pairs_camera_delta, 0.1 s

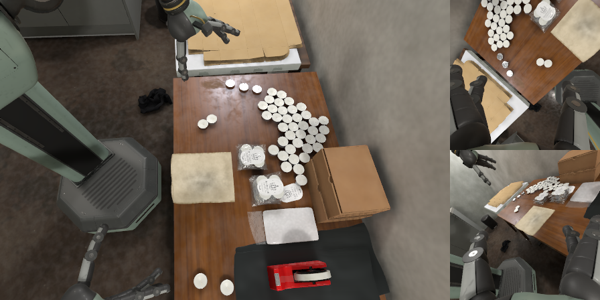R -203 220 508, 48 -62 62, 71 69 14, 126, tips 0 -76 145, 23 102 129, 0 74 147, -23 102 129. L -53 -250 643, 33 41 85, -73 68 -5, 126, tips 0 76 145, 23 -100 131, 0 -74 147, -23 -100 131. Camera 1519, 4 -40 -92

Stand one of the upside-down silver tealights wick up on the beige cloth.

R: position x=+0 y=+0 z=+0 rotation rx=+0.0 ry=+0.1 rz=+0.0 thumb thumb_x=+0 thumb_y=+0 thumb_z=+0 index index_x=+0 index_y=+0 index_z=+0 ring ring_x=+0 ring_y=+0 ring_z=+0 | L: position x=+0 y=+0 z=+1 rotation rx=+0.0 ry=-0.1 rz=-0.2 thumb thumb_x=+0 thumb_y=-2 thumb_z=+0 index index_x=+0 index_y=-2 index_z=-3 middle middle_x=+0 middle_y=+2 middle_z=+0 ring ring_x=+0 ring_y=-2 ring_z=-3
